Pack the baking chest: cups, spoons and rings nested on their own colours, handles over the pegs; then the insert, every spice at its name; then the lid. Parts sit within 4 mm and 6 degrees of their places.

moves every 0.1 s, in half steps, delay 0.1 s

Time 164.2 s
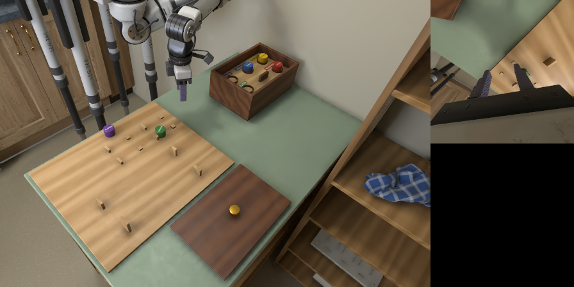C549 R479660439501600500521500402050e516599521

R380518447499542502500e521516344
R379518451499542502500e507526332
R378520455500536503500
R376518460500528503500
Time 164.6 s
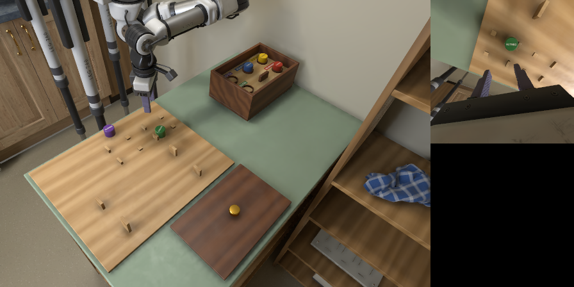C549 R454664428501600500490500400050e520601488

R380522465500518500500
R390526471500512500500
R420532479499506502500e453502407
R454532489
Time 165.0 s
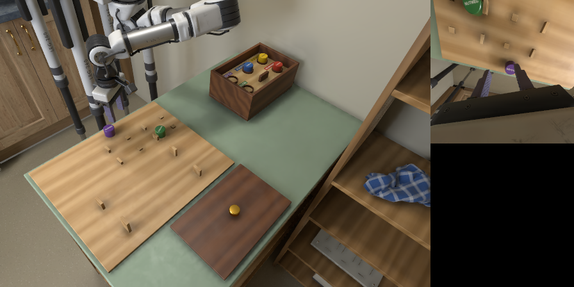C549 R429668420501600501475501403050e510597457

R481522494
hold
hold
hold
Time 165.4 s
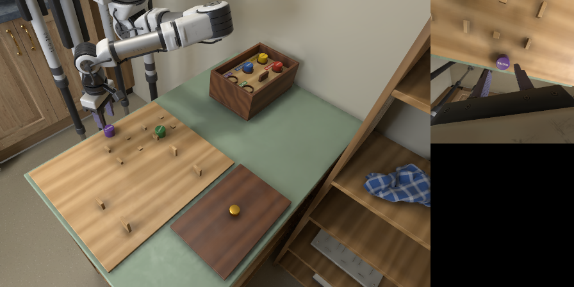C549 R422673419500600500474500403050e506598449

R501522498
R503544497
R503548497
R501538498
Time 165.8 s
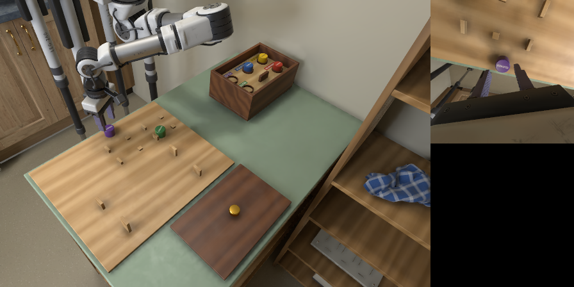C549 R423678418500600500474500403050e506600448

R500526500
R500516500
R500508500
hold
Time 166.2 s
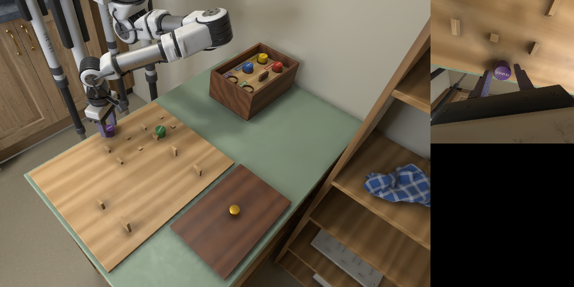C549 R423684418500600500474500403050e506603447

hold
R500500500500500500482
hold
hold
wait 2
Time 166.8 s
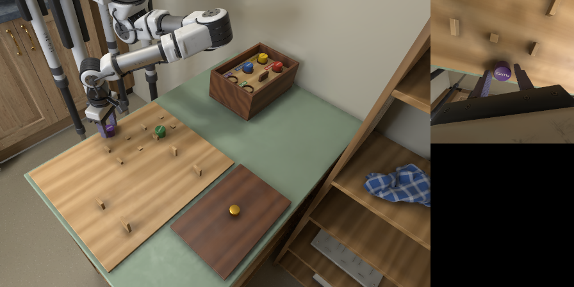C549 R423684418500600500474500403046e506603446

hold
hold
hold
R504478501
R514458502
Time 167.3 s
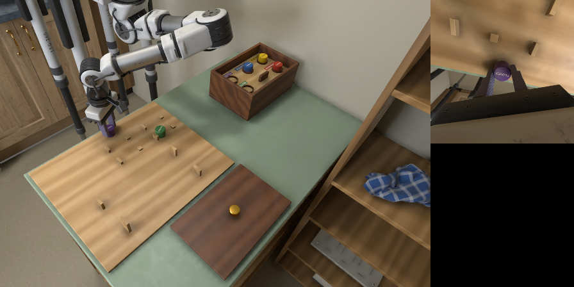C549 R423684418500600500474500403035e506603446

R544448507500508500500
R578450514500520500500e551500594
R602458522500542500500e563520620
R611466527500566500500e559536630
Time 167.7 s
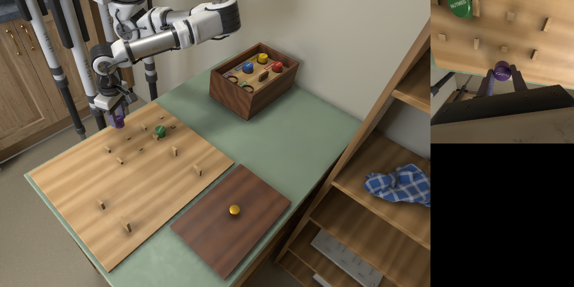C549 R434673420500600500464500407035e512600459

R604474529500580500500e547544623
R594478528500588500500e535546612
R587480530498592499500e523550602
R586480532498592499500e516554598
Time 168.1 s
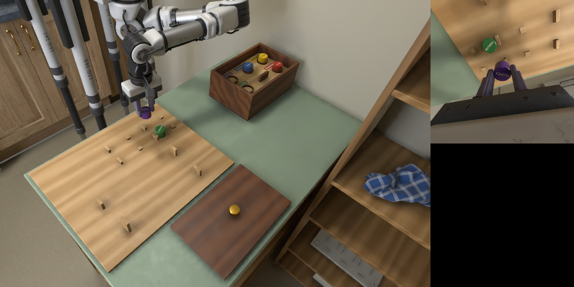C549 R456667427499600500418499442035e523609485

R585480536500590497500e510554593
R584480538501590498500e500530595
R582478539500592500500e489510599
R583478542500592500500e479490601
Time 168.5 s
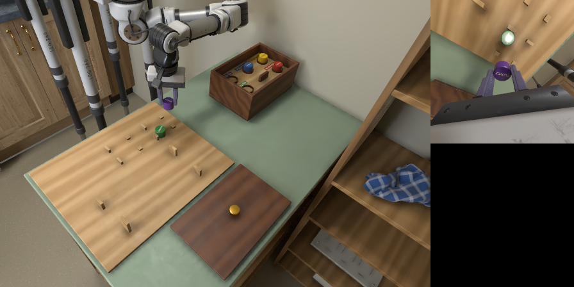C549 R474663435500600500400500504035e525619506

R580478545500592500500e472478600
R579480547500592497500e465468596
R577478548500592497500e461470588
R576478552500590500500e461486582
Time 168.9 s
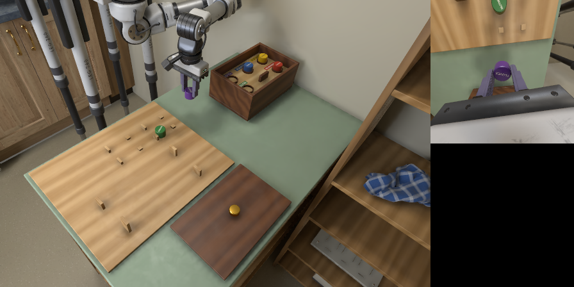C549 R491659445500600500424500565035e519616528

R575478554500590500500e459488575
R574480558500592500500e454482572
R577478567501590498500e450478568
R582478573501586498500e445478566
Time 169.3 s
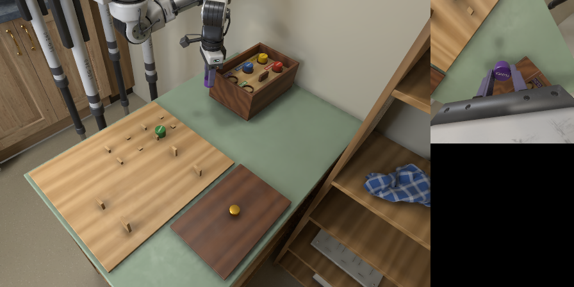C549 R507654457500600500479500598035e510612544

R586486582498568499500e438474563
R581498583500546500500e448496558
R562520566501524498500
R540542542
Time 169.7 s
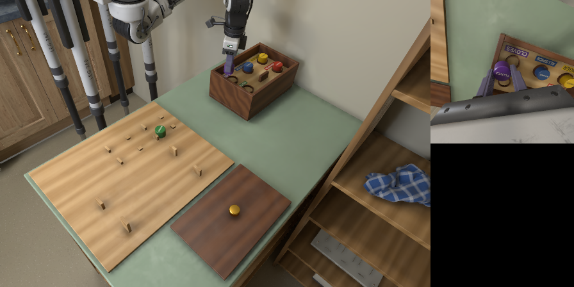C549 R524652474499600499522501598035e498609558

R520546520
R506538505
R498522499
R498508499
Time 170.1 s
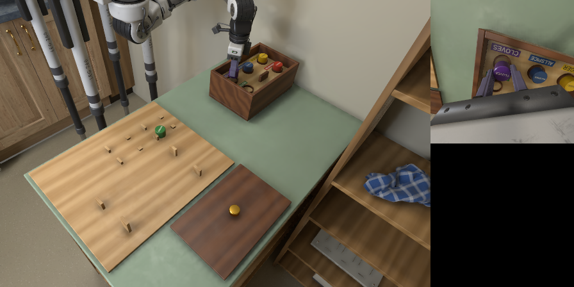C549 R528661478500600500524500597035e496615561

hold
hold
R499512502
R497522503
R499522502
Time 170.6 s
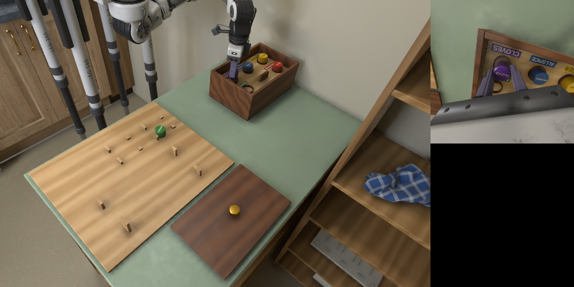C549 R528662478500600500524500597035e496616562

R500516500499498502510
R500508500499500502509
R500504500500500500500
hold
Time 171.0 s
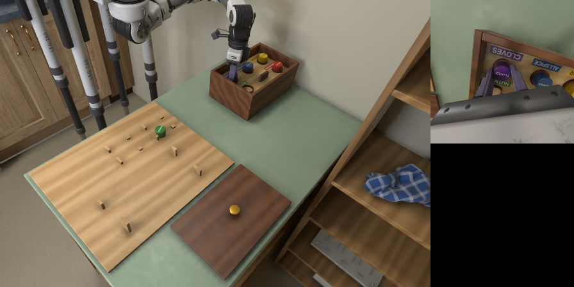C549 R527665478499600500523500597042e496618562

hold
hold
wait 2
R500476500
R498452499
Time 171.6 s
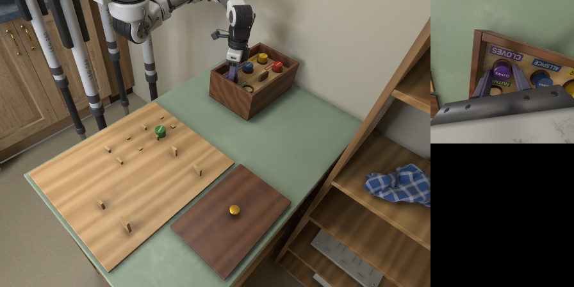C549 R527666478500600500523500597044e496618562

R486442488
R471446472500496500500
R445464450500486500500
R424484429500472500506
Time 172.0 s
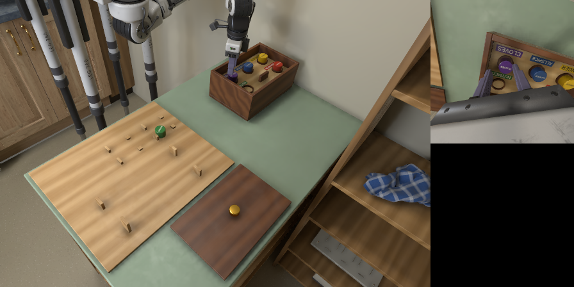C549 R525655475500600500522500598044e497612560

R412506419500456500500
R407520418500442500500e531442437
R406526416500434503500e538452425
R406528416499434502500e553482411
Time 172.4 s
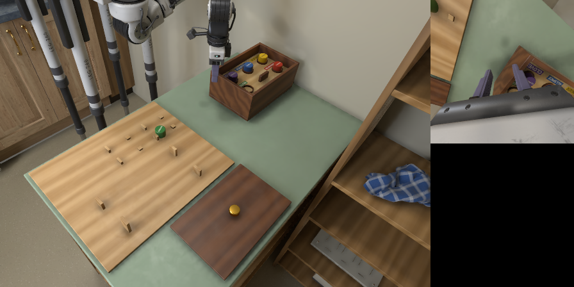C549 R507655459501600500493500600044e503602549

R407530415499434502500e563508396
R407530415499434502500e561512381
R407530415499434502500e549506366
R409530416500440500500e543514358
